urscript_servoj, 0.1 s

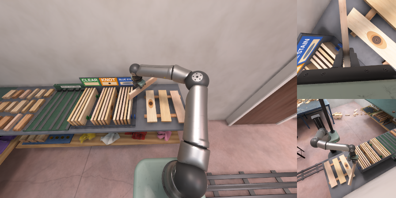R joints 21 62 76 89 98 -72 -68, 648 200 182, 35 -5 -94, -67 -71 -21, 15. Torso joints 579. Base. Camera 11 147 738, 67 -2 -74, -3 -100 0
servoj([0.3601, 1.0901, 1.3278, 1.5480, 1.7114, -1.2602, -1.1896])
rq_move(219)
set_torso([0.579])
set_base([0.000, 0.000, 0.0000])

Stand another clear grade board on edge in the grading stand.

servoj([0.2678, 1.1030, 1.3216, 1.4777, 1.7425, -1.3382, -1.3314])
rq_move(255)
